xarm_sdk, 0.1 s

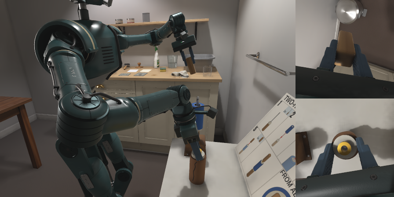R 462 -245 916, 34 -1 -94, -4 -100 0, 41. L 473 163 1149, 32 -5 -95, -93 18 -32, 27. Base. Camera 365 -767 1291, -11 94 -34, 99 10 -4
right.set_servo_cartesian([462.0, -244.9, 915.6, -179.8, -19.6, -2.4])
right.set_gripper_position(316)
left.set_servo_cartesian([472.5, 162.9, 1149.0, -161.1, 0.6, -100.9])
left.set_gripper_position(209)
base.move(0.0, 0.0, 0.0)

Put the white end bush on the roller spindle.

right.set_servo_cartesian([462.0, -244.9, 925.1, -179.8, -19.6, -2.4])
right.set_gripper_position(270)
left.set_servo_cartesian([472.6, 163.1, 1149.2, -161.1, 0.6, -100.9])
left.set_gripper_position(133)
base.move(-0.1, 0.2, 0.0)
